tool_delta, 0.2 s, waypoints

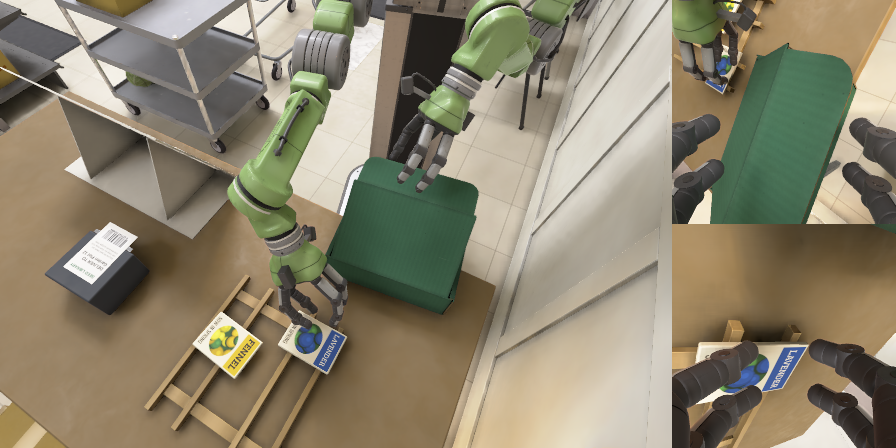R -24 620 210, 35 81 -47, 91 -42 -4, 35, tips 19 -25 147, 18 26 147, -18 25 146, -18 -25 147. L 131 488 434, -45 78 -43, 1 48 88, 91, tips 19 54 147, 18 -53 147, -18 -53 147, -18 54 147. Base. Camera 1460, 0 84 54, 100 0 0

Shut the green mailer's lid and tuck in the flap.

R499499500500500501501t500500500i500500500m500500501r500500500 L508482489495494496506t500502500i500498500m500498500r500502500 B500500500
